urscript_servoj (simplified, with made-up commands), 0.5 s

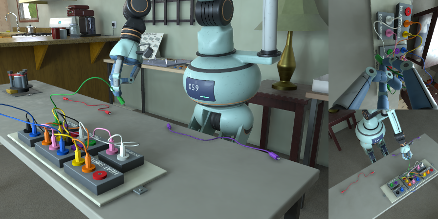R joints -5 26 118 35 5 1, 500 64 881, 38 10 -92, 82 -51 28, 15, tips 0 28 102, 8 2 144, -9 4 144. Torso joints 271. Base. Camera 977 730 1068, -67 -68 -28, -71 70 -1
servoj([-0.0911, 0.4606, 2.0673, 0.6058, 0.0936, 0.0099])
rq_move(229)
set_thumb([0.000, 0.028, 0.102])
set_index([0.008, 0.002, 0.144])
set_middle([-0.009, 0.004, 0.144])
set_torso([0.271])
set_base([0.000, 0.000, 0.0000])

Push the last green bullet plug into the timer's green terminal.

servoj([-0.1664, 0.5826, 2.0485, 0.7117, -0.3164, -0.2108])
rq_move(255)
set_index([-0.006, 0.002, 0.137])
set_middle([0.004, 0.002, 0.137])
set_base([0.000, 0.000, -0.0001])
